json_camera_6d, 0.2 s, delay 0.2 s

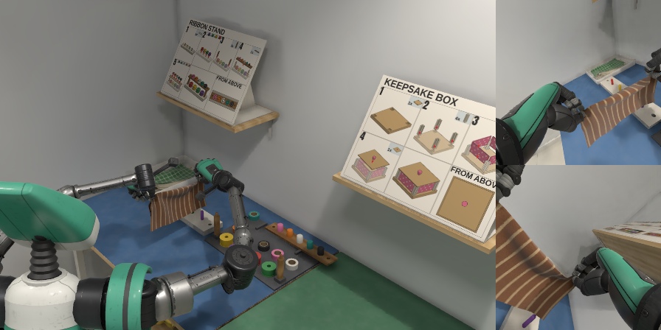R -166 47 1914, -26 34 90, -50 -85 17, 0, tips 15 44 123, 20 56 126, 3 54 124, -13 50 122, -28 52 109. L -319 102 1793, 14 67 73, 57 54 -61, 0, tips 17 -43 122, 21 -57 125, 4 -54 124, -13 -51 122, -27 -53 109. Base. Camera 1165, 1 -88 -47
{"right": {"position": [-0.166, 0.047, 1.914], "rotation": [-0.824, 0.412, -0.390, -0.504, -0.847, 0.170], "gripper": 0.000, "thumb": [0.015, 0.044, 0.123], "index": [0.020, 0.056, 0.126], "middle": [0.003, 0.054, 0.124], "ring": [-0.013, 0.050, 0.122], "little": [-0.028, 0.052, 0.109]}, "left": {"position": [-0.319, 0.102, 1.793], "rotation": [0.807, -0.503, 0.310, 0.574, 0.542, -0.614], "gripper": 0.000, "thumb": [0.017, -0.043, 0.122], "index": [0.021, -0.057, 0.125], "middle": [0.004, -0.054, 0.124], "ring": [-0.013, -0.051, 0.122], "little": [-0.027, -0.053, 0.109]}, "base": [0.000, 0.000, 0.000]}

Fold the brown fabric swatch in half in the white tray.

{"right": {"position": [-0.165, 0.047, 1.915], "rotation": [-0.824, 0.412, -0.389, -0.504, -0.846, 0.172], "gripper": 0.000, "thumb": [0.017, 0.057, 0.117], "index": [0.020, 0.044, 0.121], "middle": [0.004, 0.051, 0.123], "ring": [-0.013, 0.050, 0.122], "little": [-0.028, 0.052, 0.109]}, "left": {"position": [-0.318, 0.102, 1.793], "rotation": [0.807, -0.506, 0.305, 0.573, 0.544, -0.613], "gripper": 0.000, "thumb": [0.017, -0.055, 0.117], "index": [0.020, -0.047, 0.121], "middle": [0.004, -0.050, 0.122], "ring": [-0.013, -0.051, 0.122], "little": [-0.027, -0.053, 0.109]}, "base": [0.000, 0.000, 0.000]}
